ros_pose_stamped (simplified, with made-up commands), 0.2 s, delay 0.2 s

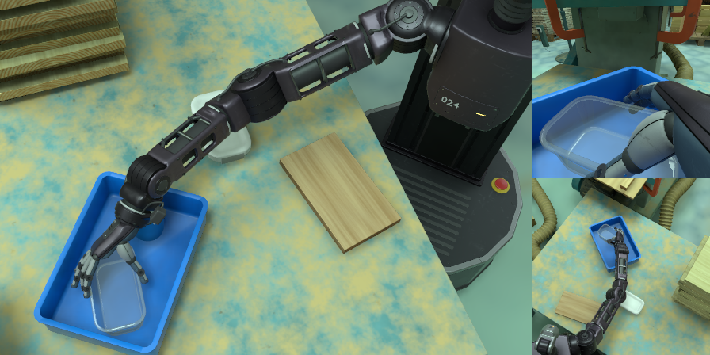R 698 -439 599, 51 45 -73, 71 -71 6, 81, tips 17 -6 104, 19 95 101, 4 93 106, -13 112 91, -30 102 72. Camera 993 -64 1719, -47 -18 -86, -43 90 5
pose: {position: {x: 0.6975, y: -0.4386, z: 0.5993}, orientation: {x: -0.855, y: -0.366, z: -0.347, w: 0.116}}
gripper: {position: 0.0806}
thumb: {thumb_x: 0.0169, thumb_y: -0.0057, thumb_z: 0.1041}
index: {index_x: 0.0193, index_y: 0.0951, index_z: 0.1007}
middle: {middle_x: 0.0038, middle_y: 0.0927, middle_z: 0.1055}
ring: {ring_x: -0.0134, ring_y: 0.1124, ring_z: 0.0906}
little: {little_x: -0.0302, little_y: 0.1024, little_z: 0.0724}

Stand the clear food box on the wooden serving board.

pose: {position: {x: 0.6976, y: -0.4380, z: 0.6018}, orientation: {x: -0.855, y: -0.366, z: -0.347, w: 0.118}}
gripper: {position: 0.0711}
thumb: {thumb_x: 0.0115, thumb_y: 0.0052, thumb_z: 0.1061}
index: {index_x: 0.0181, index_y: 0.0880, index_z: 0.1031}
middle: {middle_x: 0.0028, middle_y: 0.0844, middle_z: 0.1070}
ring: {ring_x: -0.0129, ring_y: 0.1121, ring_z: 0.0905}
little: {little_x: -0.0348, little_y: 0.1047, little_z: 0.0700}
